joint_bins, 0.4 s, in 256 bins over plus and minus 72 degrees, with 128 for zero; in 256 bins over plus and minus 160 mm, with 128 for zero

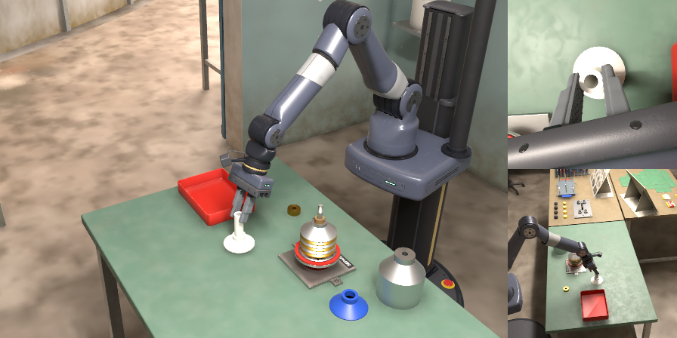R joints 4 47 77 1 32 0, 655 -37 93, 39 -2 -92, -7 -100 -1, 22. Torso joints 471. Camera 1507 890 990, -60 -61 -52, -72 70 0

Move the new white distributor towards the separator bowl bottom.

128 129 128 128 127 128 87 128
